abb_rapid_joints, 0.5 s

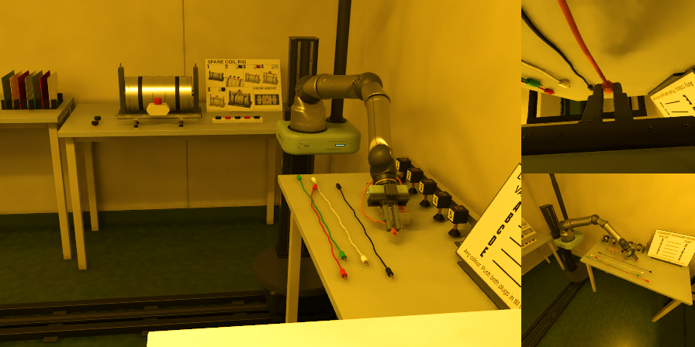R joints -23 73 -38 58 75 14 142, 891 67 873, 77 -5 -63, 6 100 0, 13. Torso joints 524. Base. Camera 2217 -485 1545, -93 12 -35, 12 99 2
MoveAbsJ [-23.4,72.6,-38.2,57.5,75.2,13.5,141.7], vmax, fine, tool0;
g_MoveTo 12.6;
Set_torso [524.0];
Set_base [0.0,0.0,0.0];

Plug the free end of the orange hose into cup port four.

MoveAbsJ [-24.3,71.1,-39.8,58.5,74.0,14.9,143.4], vmax, fine, tool0;
g_MoveTo 0.0;
Set_base [0.0,-0.1,0.0];
